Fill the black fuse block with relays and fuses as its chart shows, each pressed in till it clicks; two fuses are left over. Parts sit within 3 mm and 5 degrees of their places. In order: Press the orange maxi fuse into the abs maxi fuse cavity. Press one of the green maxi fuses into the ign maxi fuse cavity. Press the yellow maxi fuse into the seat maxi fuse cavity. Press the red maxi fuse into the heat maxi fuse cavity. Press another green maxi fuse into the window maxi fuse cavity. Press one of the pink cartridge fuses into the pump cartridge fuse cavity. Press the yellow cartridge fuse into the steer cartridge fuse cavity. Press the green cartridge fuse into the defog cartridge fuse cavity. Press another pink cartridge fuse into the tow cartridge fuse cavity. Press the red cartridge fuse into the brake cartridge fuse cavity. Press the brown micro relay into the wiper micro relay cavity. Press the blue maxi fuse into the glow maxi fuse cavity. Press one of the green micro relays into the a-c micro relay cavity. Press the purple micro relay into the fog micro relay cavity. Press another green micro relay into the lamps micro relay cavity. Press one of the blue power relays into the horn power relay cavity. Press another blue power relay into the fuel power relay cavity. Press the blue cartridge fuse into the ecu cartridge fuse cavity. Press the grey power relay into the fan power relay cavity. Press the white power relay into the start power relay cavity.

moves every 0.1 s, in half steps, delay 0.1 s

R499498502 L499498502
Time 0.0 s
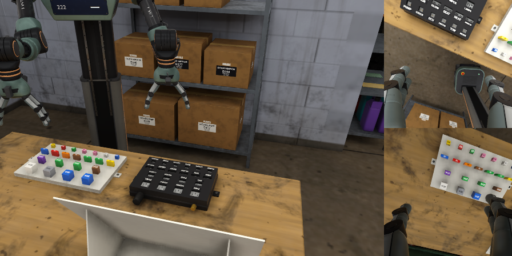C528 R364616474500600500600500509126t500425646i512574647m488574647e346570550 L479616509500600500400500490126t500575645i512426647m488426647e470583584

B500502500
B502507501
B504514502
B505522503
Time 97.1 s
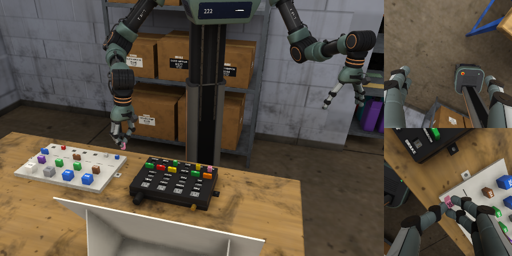C528 R441645492492599493432489428000t500491645i512512648m488502644e426580573 L644615517500600500403500475126t500575645i512426647m488426647e624583589

R608498470498504501500
R604500471
R596510473
R581518478
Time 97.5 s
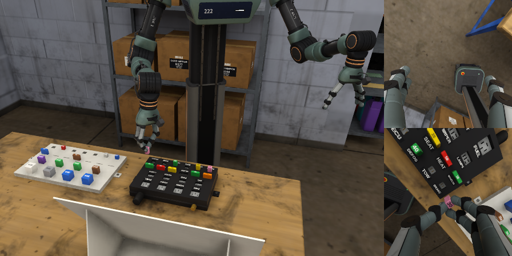C528 R464646485492599492430489429000t500491645i512512648m488502644e450591567 L644615517500600500403500475126t500575645i512426647m488426647e624583589

R554524486500500500500
R527526494
R508516500
hold
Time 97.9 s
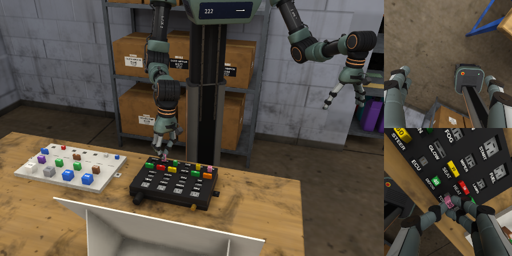C528 R477651481491599493430489429000t500491645i512512648m488502644e464593563 L644616517500600500403500475126t500575645i512426647m488426647e624583589

hold
Rt500505498i500488495m500499499
hold
hold
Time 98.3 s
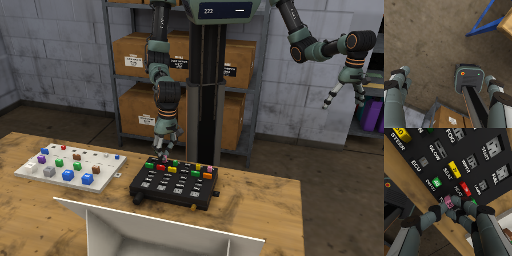C528 R477651481491599493430489429000t500491645i512512648m488502644e465593563 L644615517500600500403500475126t500575645i512426647m488426647e624583589

R498500501
hold
hold
hold
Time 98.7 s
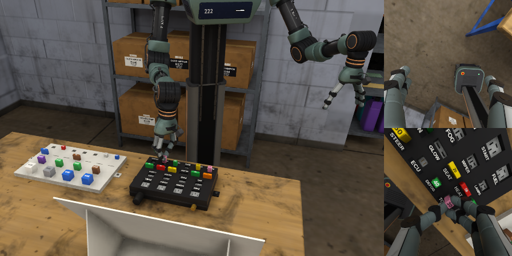C528 R477652481491599493430489429000t500491645i512512647m488502644e465593563 L644615517500600500403500475126t500575645i512426647m488426647e624583589

R498498501502504499500
R500500500504506499500
R498502501504504499500
R497506503
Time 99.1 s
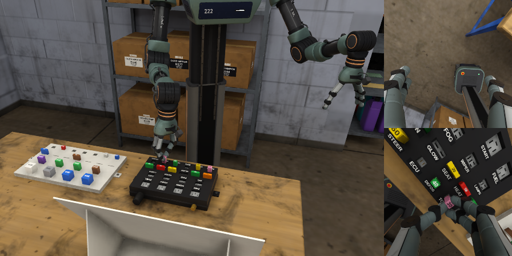C528 R477652481492600495428490431000t500491645i512512647m488502644e465593562 L644615517500600500403500475126t500575645i512426647m488426647e624583589

R497506505
R499506504
hold
hold
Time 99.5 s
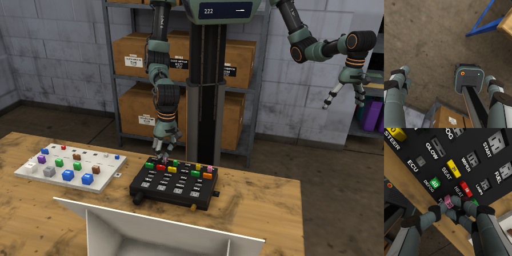C528 R477654481492600495428491431000t500491645i512512647m488502644e465592562 L644615517500600500403500475126t500575645i512426647m488426647e624583589

hold
R501500502t500511495i500484493m500495497
Rt500519490i500479489m500490494
Rt500520490i500478489m500490495
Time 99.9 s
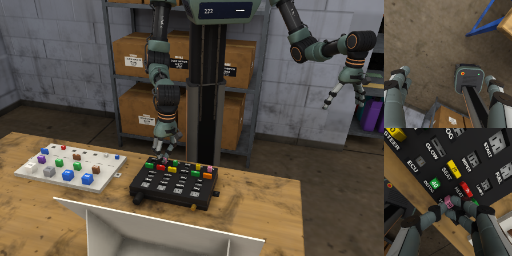C528 R477654481492600495428491431000t500491645i512512647m488501643e465592562 L644616517500600500403500475126t500575645i512426647m488426647e624583589

R499500502
hold
R499502502i500477489
R499502502
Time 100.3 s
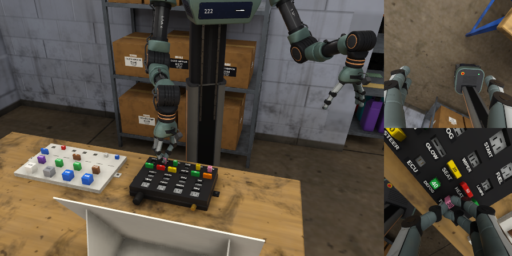C528 R477654481492600495428491431000t500492645i512512647m488498642e465592562 L644615517500600500403500475126t500575645i512426647m488426647e624583589

R499504502
R497510505t500521488i500475487m500492495
R497518505t500524486i500473485m500489494
R495522506t500526484i500471484m500487493
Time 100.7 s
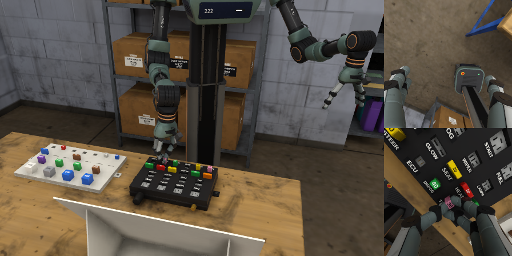C528 R477655481492600495428490431000t500493644i512512647m488498642e465592562 L644615517500600500403500475126t500575645i512426647m488426647e624583589

R494526508t500525485i500470484m500488493
Rt500527482i500473487
hold
hold
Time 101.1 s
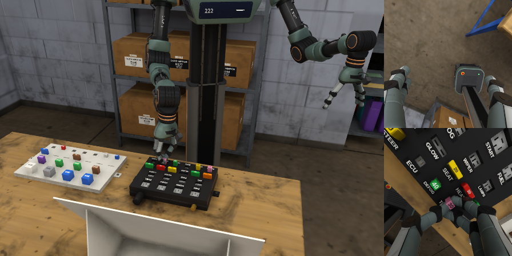C528 R477655481492599494428490431000t500494643i512513647m488497641e465592562 L645616517500600500403500475126t500575645i512426647m488426647e624583589

R495508504t500514493i500485495m500494497
R496498501t500499500i500499500m500500501
R496496501t500498500i500501500m500501500
R494492502t500498500i500502500m500503500
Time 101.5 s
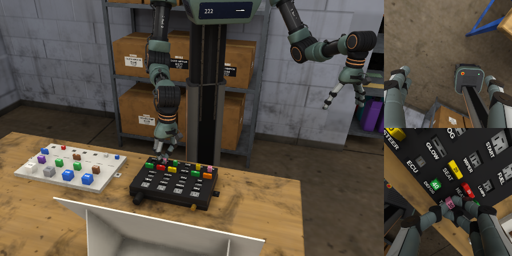C528 R477655481492600495428491431000t500492644i512514647m488498642e465593562 L644616517500600500403500475126t500575645i512426647m488426647e624583589

R489478505t500498500i500503500m500504500
R480464508t500493500i500507499m500514502
R449464518t500491501i500507499m500517504
R418472525500498500500t500492501i500503500m500515504
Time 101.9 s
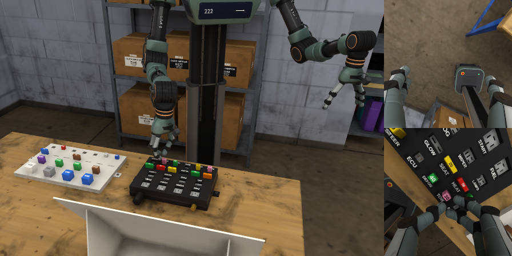C528 R473650482492600495428491431009t500486644i512519647m488506643e462592563 L644615517500600500403500475126t500575645i512426647m488426647e624583589

R400484530t500495501m500510503
R393494532498496501500t500497501i500499500
R391498535m500504501
R393498534499496498500
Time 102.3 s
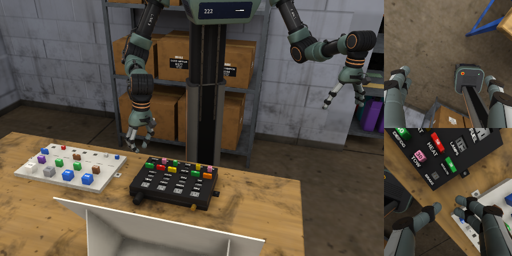C528 R451647488491599494430490429022t500480645i512521647m488518646e441588569 L644615517500600500403500475126t500575645i512426647m488426647e624583589

R395498534499496498500t500499500
R391498535
R393498534498496501500
R393498532
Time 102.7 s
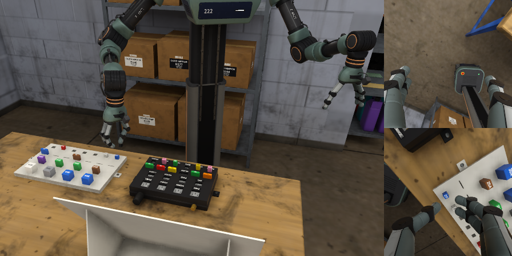C528 R428647495492599493431490428024t500479646i512520647m488520647e418574575 L644615517500600500403500475126t500575645i512426647m488426647e624583589

R395498534500496500500
R395498534
R395498534498496501500
R394496536
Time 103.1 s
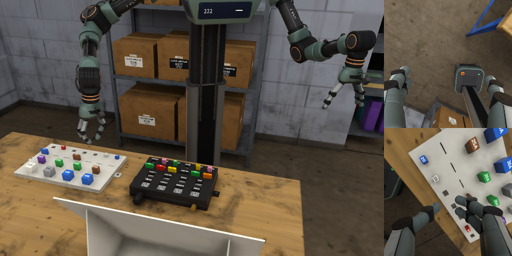C528 R405647502492599493433489426024t500479646i512520647m488520647e403554577 L644615517500600500403500475126t500575645i512426647m488426647e624583589

R393498534
R399504531500498500500
R409520530
R426536526
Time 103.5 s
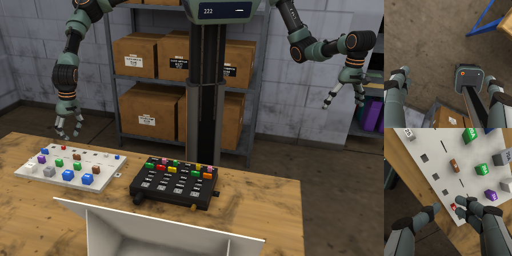C528 R381648509492599492435489425024t500479646i512520647m488520647e398541575 L644615517500600500403500475126t500575645i512426647m488426647e624583589

R457540517
R484534509
R497520505
hold
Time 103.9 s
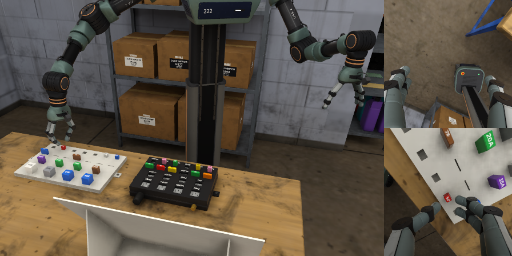C528 R373657512493599492435489425024t500479646i512520647m488520647e402552577 L644615517500600500403500475126t500575645i512426647m488426647e624583589

hold
hold
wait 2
R502496501
R505496503
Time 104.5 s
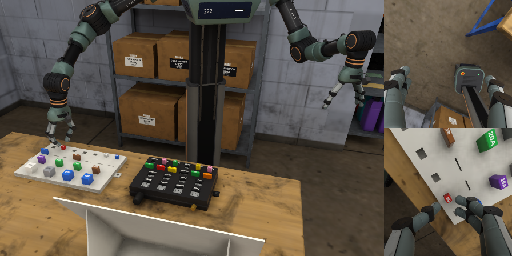C528 R373657512492599492435489425024t500479646i512520647m488520647e403553577 L644615517500600500403500475126t500575645i512426647m488426647e624583589

hold
hold
hold
R501512502t500505500i500495500m500495500
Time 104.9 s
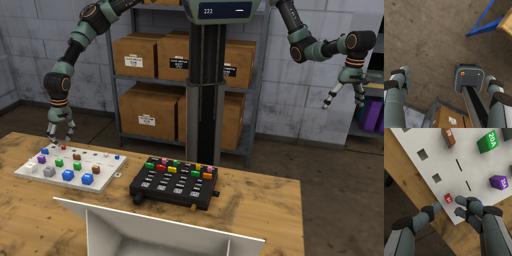C528 R374657512492599492435489425024t500479646i512520647m488520647e403553577 L644615517500600500403500475126t500575645i512426647m488426647e624583589

R501526502
R501522502t500505500i500495500m500495500
R501512502t500505500i500495500m500495500
Rt500505500i500495500m500495500
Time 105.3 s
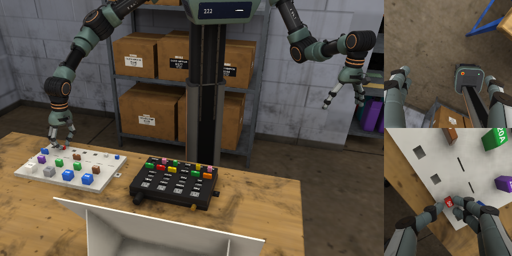C528 R373661512492599492435489425014t500484646i512515647m488515647e406558576 L644615517500600500403500475126t500575645i512426647m488426647e624583589

Rt500505500i500495500m500495500
R501498504t500505500i500495500m500494500
Rt500501500i500499500m500494500
Ri500500499m500494499
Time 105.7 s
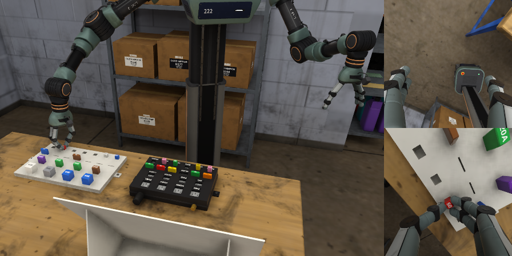C528 R374662512492599492435489425005t500489646i512512648m488509647e406559576 L644615517500600500403500475126t500575645i512426647m488426647e624583589

R501496502t500505498i500494498m500498499
R501492502t500510495i500490496m500496497
R501484502t500513494i500488495m500495496
R501472502m500495497
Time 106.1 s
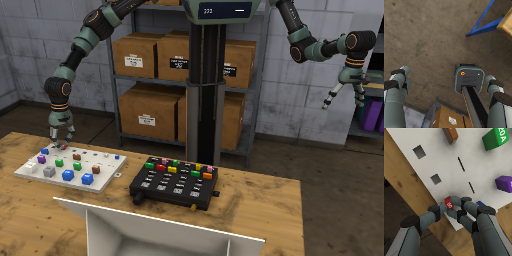C528 R373661512492599492435489425000t500491645i512512647m488504645e406558576 L644615517500600500403500475126t500575645i512426647m488426647e624583589

R501468504t500508497i500489496m500499500
R501476504t500506498i500490496m500501501
hold
R502498501
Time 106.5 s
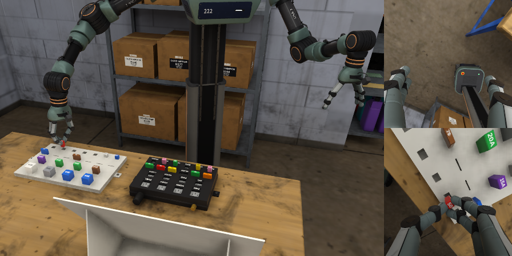C528 R373656512492599492435489425000t500491645i512513647m488503645e402552577 L644615517500600500403500475126t500575645i512426647m488426647e624583589

hold
R502494501
R508476500
R520456496
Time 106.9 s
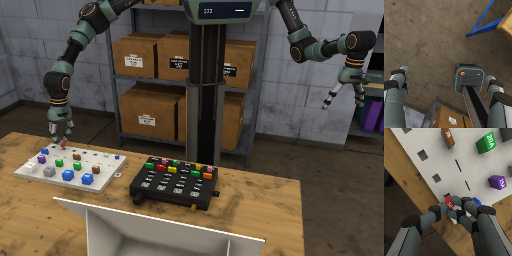C528 R374656512492599492435489425000t500491645i512513647m488503645e402552577 L644615517500600500403500475126t500575645i512426647m488426647e624583589

R550448487
R582454480t500507497i500489496
R601470474499502498500
R606486472m500499500
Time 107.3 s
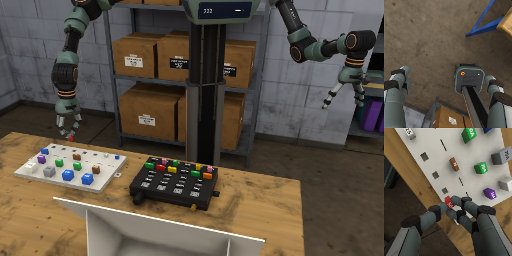C528 R386646508492599492435489425000t500491645i512513647m488503645e397538574 L644615517500600500403500475126t500575645i512426647m488426647e624583589

R608494470500502500500m500501500
R606496472500502500500
R608498470500502500500
R608498470500502500500
